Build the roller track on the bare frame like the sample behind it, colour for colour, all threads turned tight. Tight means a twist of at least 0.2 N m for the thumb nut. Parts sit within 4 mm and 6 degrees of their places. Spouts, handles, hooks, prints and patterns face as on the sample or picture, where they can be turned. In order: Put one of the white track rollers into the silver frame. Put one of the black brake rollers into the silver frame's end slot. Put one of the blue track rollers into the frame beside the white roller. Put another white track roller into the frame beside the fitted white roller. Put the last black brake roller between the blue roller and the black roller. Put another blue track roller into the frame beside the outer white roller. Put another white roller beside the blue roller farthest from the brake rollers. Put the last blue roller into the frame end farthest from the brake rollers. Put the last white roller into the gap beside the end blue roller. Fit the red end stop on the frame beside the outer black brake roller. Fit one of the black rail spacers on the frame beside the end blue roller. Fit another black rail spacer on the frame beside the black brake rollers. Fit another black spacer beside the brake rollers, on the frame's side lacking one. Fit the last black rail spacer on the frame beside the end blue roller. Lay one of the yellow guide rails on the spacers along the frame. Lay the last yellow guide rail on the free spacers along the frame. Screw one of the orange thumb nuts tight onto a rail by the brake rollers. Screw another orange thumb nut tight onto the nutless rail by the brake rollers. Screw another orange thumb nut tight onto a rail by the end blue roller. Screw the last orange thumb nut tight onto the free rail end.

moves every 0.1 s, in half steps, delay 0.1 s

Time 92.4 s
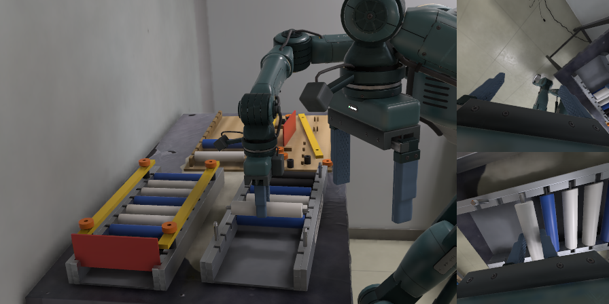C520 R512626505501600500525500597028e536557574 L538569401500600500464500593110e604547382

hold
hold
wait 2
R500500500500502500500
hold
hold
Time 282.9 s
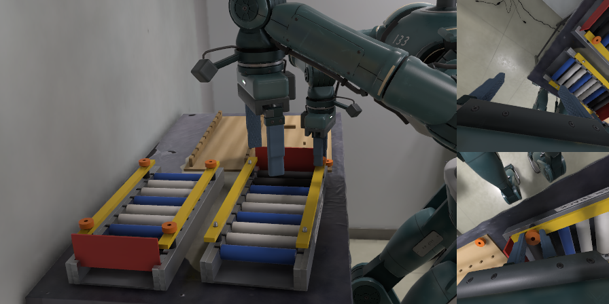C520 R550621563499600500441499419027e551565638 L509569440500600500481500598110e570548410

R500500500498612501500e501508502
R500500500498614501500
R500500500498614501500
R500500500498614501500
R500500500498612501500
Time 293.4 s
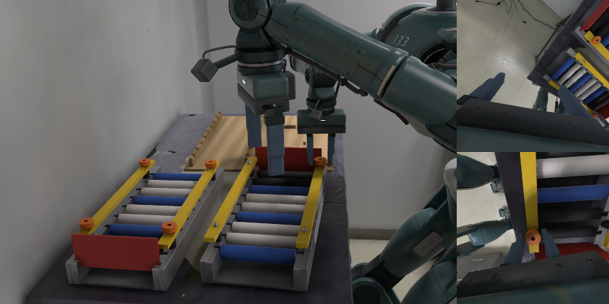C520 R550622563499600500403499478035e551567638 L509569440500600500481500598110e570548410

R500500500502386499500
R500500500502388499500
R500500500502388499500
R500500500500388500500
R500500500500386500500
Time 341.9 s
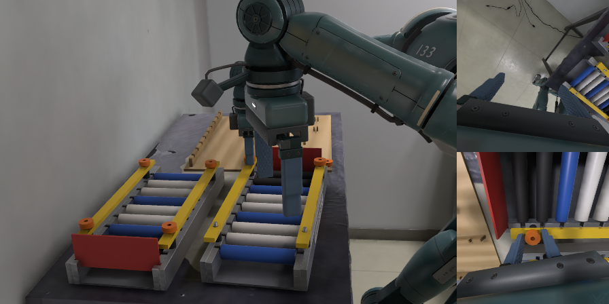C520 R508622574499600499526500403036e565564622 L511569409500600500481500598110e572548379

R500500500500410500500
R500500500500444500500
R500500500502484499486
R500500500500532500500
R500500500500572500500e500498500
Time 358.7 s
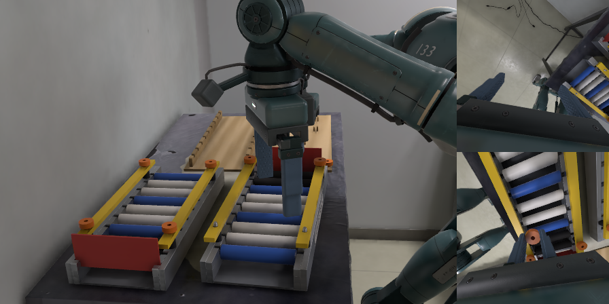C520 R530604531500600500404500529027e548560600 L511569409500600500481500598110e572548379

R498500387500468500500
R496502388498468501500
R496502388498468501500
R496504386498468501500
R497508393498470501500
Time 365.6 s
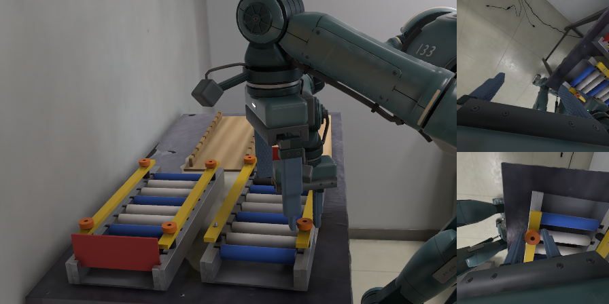C520 R530621482500600500405500469036e540565556 L511569409500600500481500598110e572548379

R500500500500388500500
R500500500500386500500
R500500500499388498500e500502500
R500500500501388497500
R500500500502388499500
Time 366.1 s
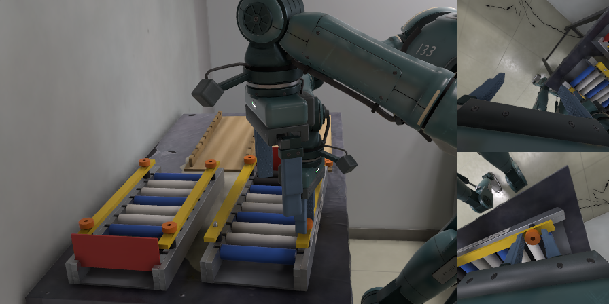C520 R530621482501600500486500401036e540564556 L511569409500600500481500598110e572548379

R500500500500388500500
R500500500500388500500
R499500503500388500500
R500500500499388498500
R500500500499396498500
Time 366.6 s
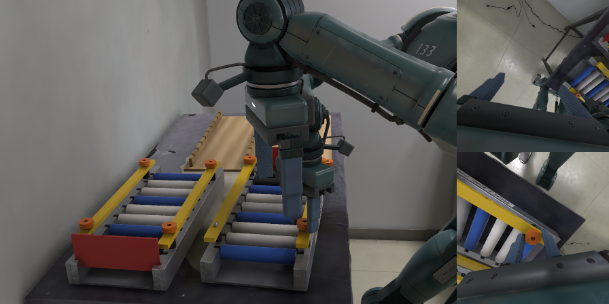C520 R530621482500600500569500428036e540562556 L511569409500600500481500598110e572548379

R500500500500410500500
R500500500500444500500
R500500500500486500488
R500500500500534500500
R500500500500572500500
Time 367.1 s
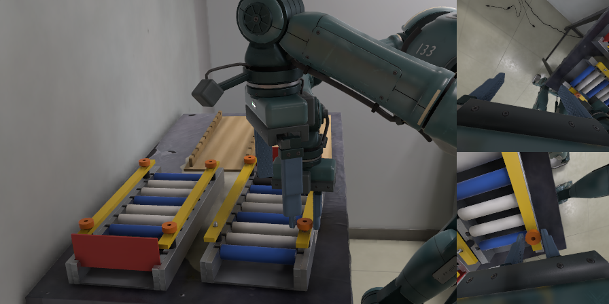C520 R530621482501600500595499469029e540561556 L511569409500600500481500598110e572548379

R500500500500596500500
R500500500501608502493e501510502
R500500500501612502504
R500500500501614502500
R500500500501612502500
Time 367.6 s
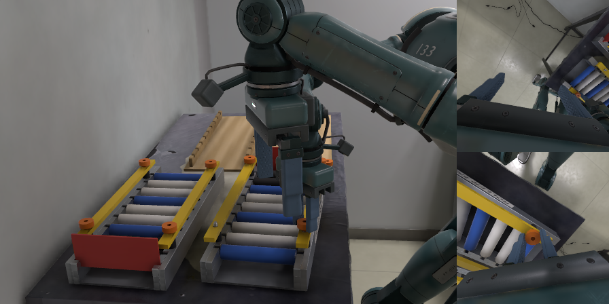C520 R530621482501600500535499406028e540563557 L511569409500600500481500598110e572548379

R500500500501612502500
R500500500503614501500
R500500500503614501500
R500500500503614501500
R500500500502614499500
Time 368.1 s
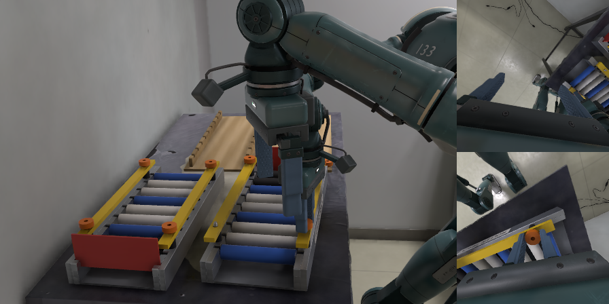C520 R530621482501600500431500428028e540564556 L511569409500600500481500598110e572548379

R500500500500612500500
R500500500500612500500e501510497
R500500500500614500500
R500500500500614500500
R500500500500614500500
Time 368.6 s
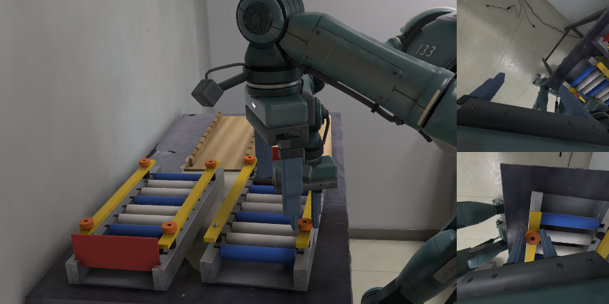C520 R530621482501600500402501521028e540566556 L511569409500600500481500598110e572548379

R500500500500614500500
R500500500500612500500
R500500500502612499500e503514496
R500500500502614499500
R500500500500614500500
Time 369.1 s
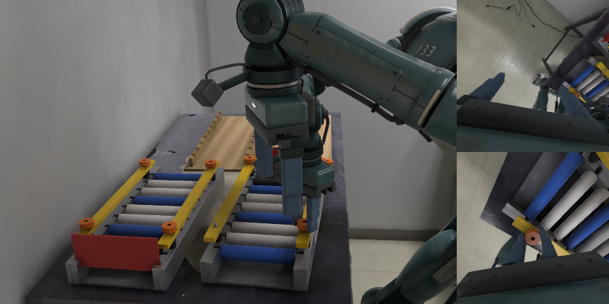C520 R530621482501600500457501590028e541569556 L511569409500600500481500598110e572548379

R500500500501612502500
R502500499501612502500
R502500499501614502500
R502500499500614500500
R502500499500612500500e504520495
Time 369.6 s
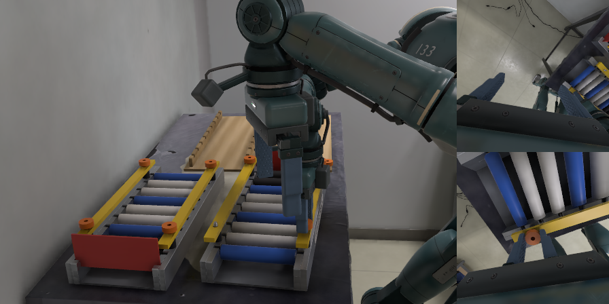C520 R530621482501600500563500578028e541572556 L511569409500600500481500598110e572548379

R502500499500612500500
R502500499500604500500
R502500499500590500500
R502500499500556500500
hold
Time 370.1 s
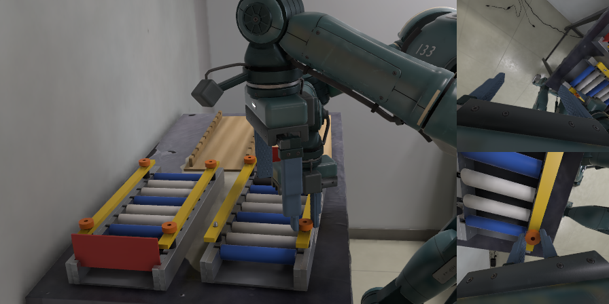C520 R530621482501600500600499507028e542576556 L511569409500600500481500598110e572548379

hold
hold
R502500499500464500510
R502500499500426500507
R500500500500400500500
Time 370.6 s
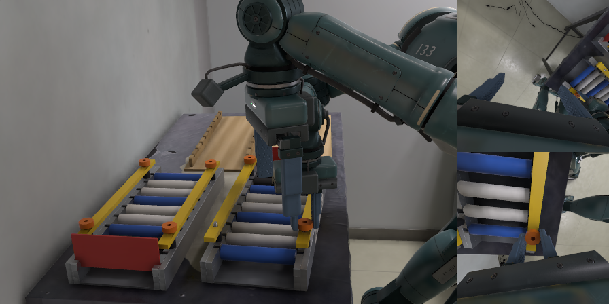C520 R530621482501600500598499521034e542575556 L511569409500600500481500598110e572548379

R498500501500390500500
R498500501502388499500
R500500500500388500500
R500500500500386500500
R498500501500386500500
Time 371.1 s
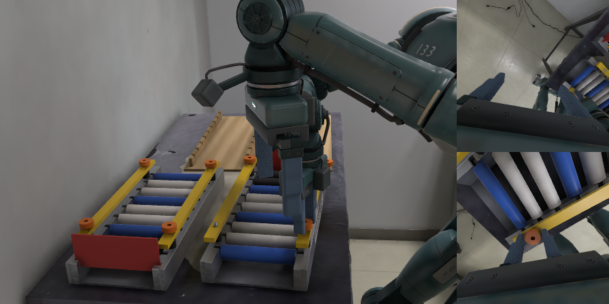C520 R530621482501600500536500593035e541570556 L511569409500600500481500598110e572548379

R500500500500386500500e499496498
R500500500499386498500
R500500500499388498500
R498500501500388500500
R500500500500386500500
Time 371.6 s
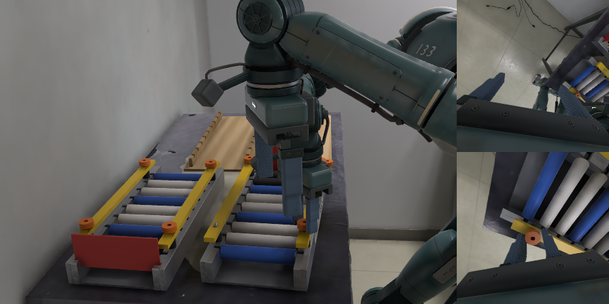C520 R530621482501600500440501580035e541568556 L511569409500600500481500598110e572548379

R502500499500386500500
R500500500500388500500
R500500500500388500500
R500500500499386498500
R500500500499386498500
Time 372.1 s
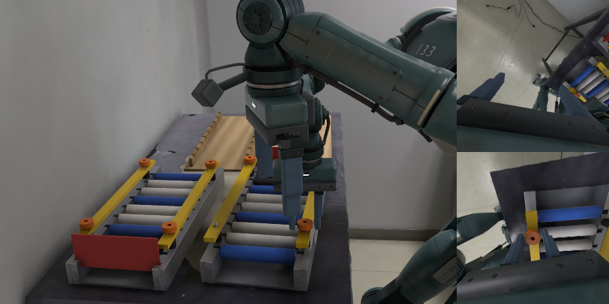C520 R530621482500600500400500490035e540565556 L511569409500600500481500598110e572548379

R498500501500386500500
R500500500500386500500
R500500500500386500500
R500500500500388500500e500502500
R500500500502388499500
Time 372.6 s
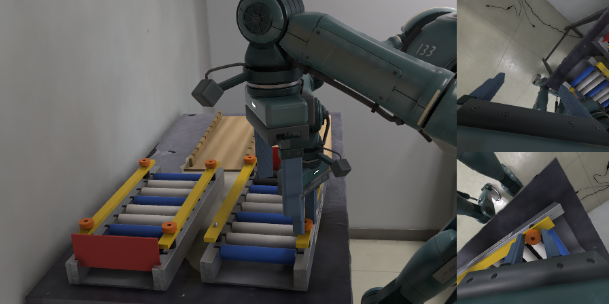C520 R530621482500600500457500410035e540564557 L511569409500600500481500598110e572548379

R500500500501386497500
R500500500499386498500
R500500500500388500500
R500500500500388500500
R500500500500388500500
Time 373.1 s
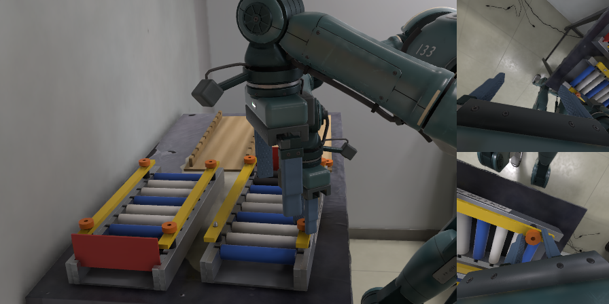C520 R530621482501600500554500416035e540562556 L511569409500600500481500598110e572548379

R500500500500396500500
R500500500500410500500
R500500500500444500500
R500500500500484500488
R500500500500532500500
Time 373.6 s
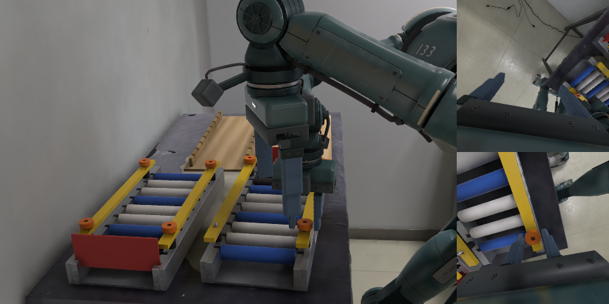C520 R530621482500600500596500473035e540561556 L511569409500600500481500598110e572548379

R500500500500572500500
R500500500500598500500
R500500500500608500500
R500500500500612500494e501512502
R500500500500614500500
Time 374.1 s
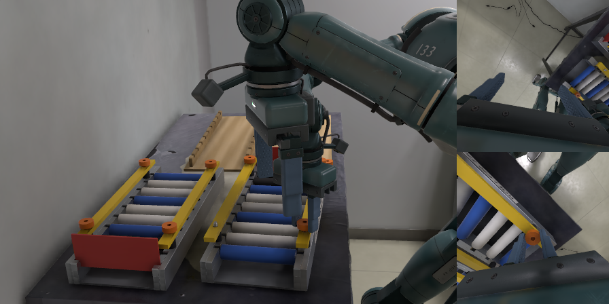C520 R530621482501600500554500416027e540563556 L511569409500600500481500598110e572548379

R500500500500614500500
R500500500501612502500
R500500500501612502500
R500500500500614500500
R500500500500614500500
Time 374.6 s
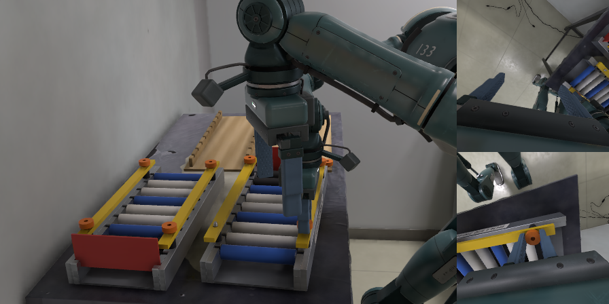C520 R530621482501600500456500410027e540564556 L511569409500600500481500598110e572548379

R500500500500614500500
R500500500500612500500
R500500500501614502500
R500500500501614502500
R500500500500612500500e502514499
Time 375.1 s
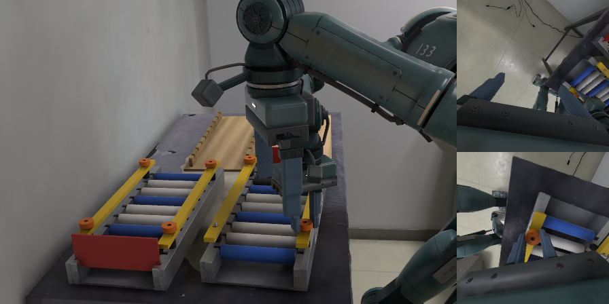C520 R530621482501600500400501491027e540565556 L511569409500600500481500598110e572548379

R500500500500612500500
R500500500501614502500
R500500500501614502500
R500500500501614502500
R500500500501612502500
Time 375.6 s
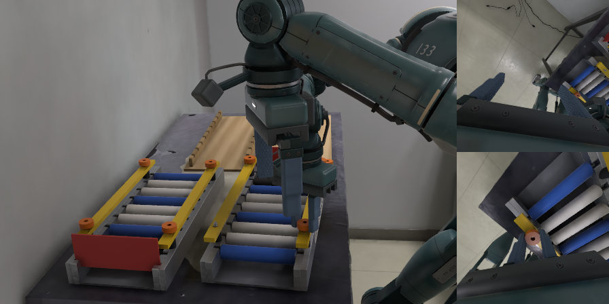C520 R530621482501600500448501585027e541568556 L511569409500600500481500598110e572548379

R500500500501612502500
R500500500500614500500
R500500500500614500500
R502500499502614499500e504520495
R502500499500614500500
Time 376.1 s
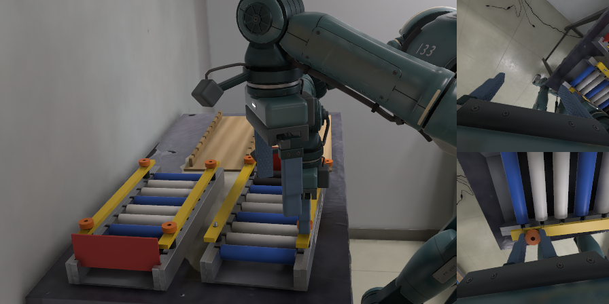C520 R530622482500600500536500593027e541572556 L511569409500600500481500598110e572548379

R502500499500612500500
R502500499500610500500
R502500499500604500500
R502500499500590500500
R502498499500556500500
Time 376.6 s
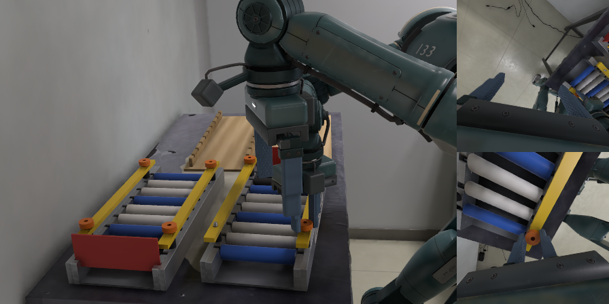C520 R530622482501600500597499523027e542575556 L511569409500600500481500598110e572548379

hold
R502498499500504500500
hold
hold
R502498499500462500510
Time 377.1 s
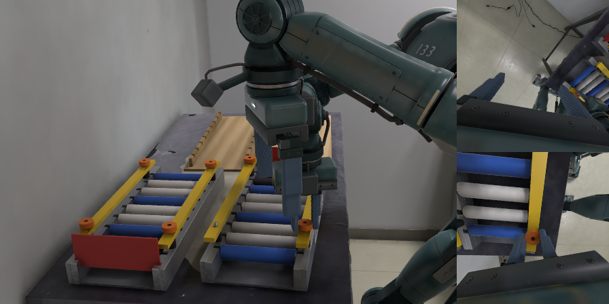C520 R530622482501600500600499506027e542576556 L511569409500600500481500598110e572548379

R502498499500424500508
R500500500500400500500
R498502501500392500500
R498500501500388500500
R498498501500388500500
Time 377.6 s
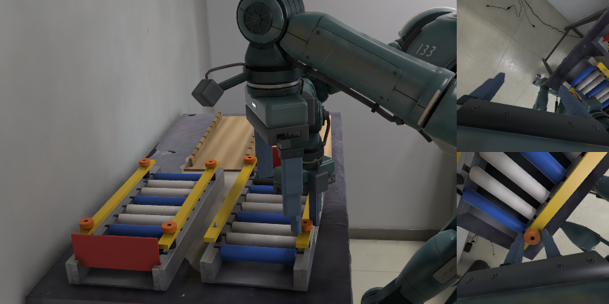C520 R530621482500600500562500579035e541572556 L511569409500600500481500598110e572548379

R500500500502388499500
R500500500500388500500
R500500500499386498500
R500500500499386498500e499496503
R500500500500388500500
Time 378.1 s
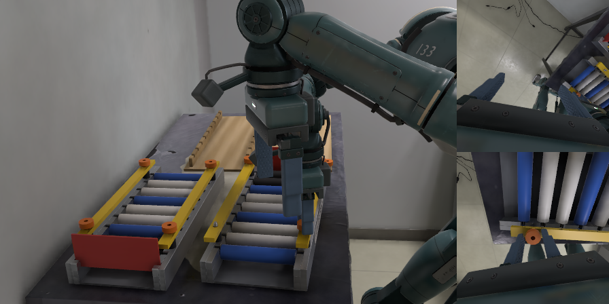C520 R530621482501600500475500597035e541569556 L511569409500600500481500598110e572548379

R500500500500388500500
R500500500500386500500
R500500500500386500500
R500500500500386500500
R500500500499388498500
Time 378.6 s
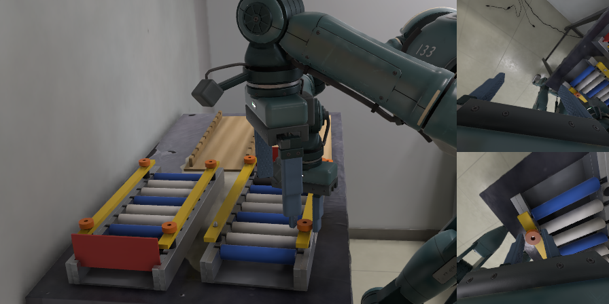C520 R530621482500600500405500530035e540566556 L511569409500600500481500598110e572548379

R500500500499388498500
R498500501500388500500
R500500500500386500500
R500500500500386500500
R500500500499386498500
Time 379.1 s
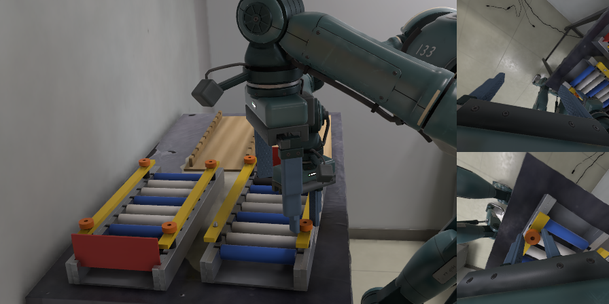C520 R530621482500600500425500434035e540564556 L511569409500600500481500598110e572548379

R500500500499386498500e500502500
R500500500500388500500
R500500500500388500500
R500500500500386500500
R500500500500386500500
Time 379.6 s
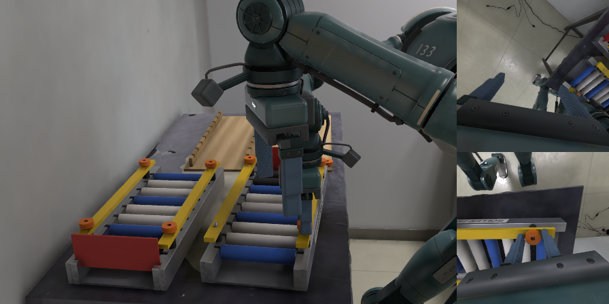C520 R530621482501600500516500401035e540563556 L511569409500600500481500598110e572548379

R500500500500388500500
R500500500500390500500
R500500500500396500500
R500500500502410499500
R500500500502444499500
